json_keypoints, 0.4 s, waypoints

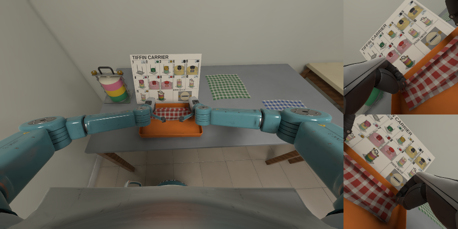R 549 -110 70, 29 0 -96, 96 2 29, 0, tips 13 43 122, 17 54 124, 4 54 123. L 543 109 70, 29 1 -96, -96 -2 -29, 0, tips 15 -46 122, 20 -54 125, 5 -51 123. Base. Head 0 55. Camera 127 0 612, 57 0 -82, 0 -100 0
{"right": {"points": [513.4, -110.8, 185.0, 539.2, -110.5, 67.4, 558.3, -110.2, 73.3], "thumb": [12.9, 43.3, 122.1], "index": [17.4, 54.0, 124.2], "middle": [4.1, 53.5, 123.2]}, "left": {"points": [508.4, 108.4, 185.2, 533.7, 109.3, 67.5, 552.9, 109.7, 73.3], "thumb": [15.1, -45.6, 122.1], "index": [20.1, -54.2, 125.2], "middle": [4.8, -51.1, 122.7]}, "base": [0.0, 0.0, 0.000], "head": [0.001, 0.961]}

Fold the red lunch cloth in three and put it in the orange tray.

{"right": {"points": [537.1, -109.9, 163.2, 556.8, -109.6, 44.4, 576.2, -109.3, 49.3], "thumb": [18.4, 66.6, 110.5], "index": [19.3, 37.7, 116.5], "middle": [4.8, 47.6, 120.1]}, "left": {"points": [532.4, 109.5, 163.8, 552.2, 109.6, 45.0, 571.6, 110.0, 49.9], "thumb": [18.6, -68.9, 109.9], "index": [19.7, -34.5, 116.0], "middle": [4.1, -47.3, 120.2]}, "base": [0.3, -0.4, 0.000], "head": [0.001, 0.960]}
